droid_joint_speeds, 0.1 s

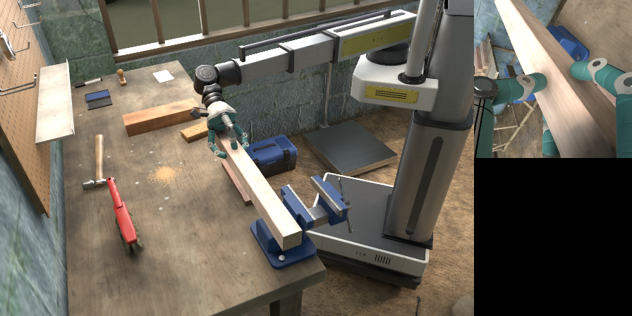R joints -50 151 159 61 -86 92, 381 726 1067, -62 62 -48, 35 -34 -88, 36, tips 0 -16 141, 28 12 145, -28 13 145. Torso joints 707. Camera -3 1488 1688, 35 -71 -61, -92 -40 -7

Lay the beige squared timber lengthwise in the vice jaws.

[-0.25, -0.083, -0.085, -0.02, 0.22, 0.12, 0.85, 0.000, 0.000, 0.000, 0.000, 0.000, 0.000, 0.000, 0.000, 0.000, 0.000]
